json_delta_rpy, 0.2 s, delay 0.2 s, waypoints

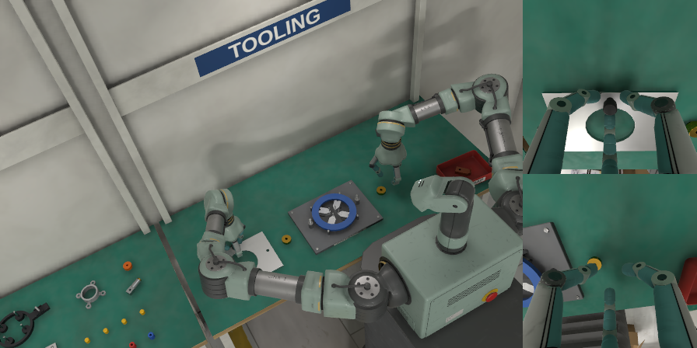R 468 -149 76, 0 0 -100, -66 -75 0, 42, tips 0 -29 146, 25 15 147, -25 14 146. L 532 400 21, 0 0 -100, 49 -87 0, 34, tips 0 25 146, 21 -12 147, -22 -13 147. Base. Camera -482 547 1535, 62 -18 -76, -45 -88 -16

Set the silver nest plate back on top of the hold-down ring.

{"right": {"position": {"x": 0.0, "y": -0.3, "z": 0.0}, "rotation": {"roll": -0.3, "pitch": 0.0, "yaw": 0.2}, "thumb": {"thumb_x": 0.0, "thumb_y": -0.2, "thumb_z": 0.5}, "index": {"index_x": -0.2, "index_y": 0.3, "index_z": 0.2}, "middle": {"middle_x": 0.2, "middle_y": 0.0, "middle_z": 0.2}}, "left": {"position": {"x": -0.2, "y": -0.1, "z": -1.0}, "rotation": {"roll": -0.1, "pitch": 0.3, "yaw": 0.0}, "grip": 0.17, "thumb": {"thumb_x": 0.0, "thumb_y": -5.8, "thumb_z": 0.0}, "index": {"index_x": -5.5, "index_y": 3.1, "index_z": 0.0}, "middle": {"middle_x": 4.0, "middle_y": 3.0, "middle_z": 0.0}}, "base": {"forward": 0.4, "left": 0.4, "turn_left": 0.1}}
